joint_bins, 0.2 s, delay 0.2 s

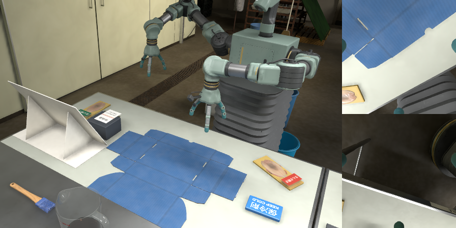R joints 47 123 -64 118 -99 82 64, 186 -580 172, 0 0 -100, 0 100 0, 142, tips 0 -82 147, 71 41 147, -71 41 147. L joints 100 9 -97 96 -112 101 -35, 451 -31 165, 0 0 -100, 0 -100 0, 142, tips 0 82 147, 71 -41 147, -71 -41 147. Torso joints 346. Base. Camera 1427 499 803, -70 -52 -49, -61 79 4

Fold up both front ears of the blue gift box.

129 128 128 128 128 129 128 255 128 128 128 128 128 128 128 128 128 128 128 128 128 127 128 128 255 128 128 128 128 128 128 128 128 128 113 128 128 128
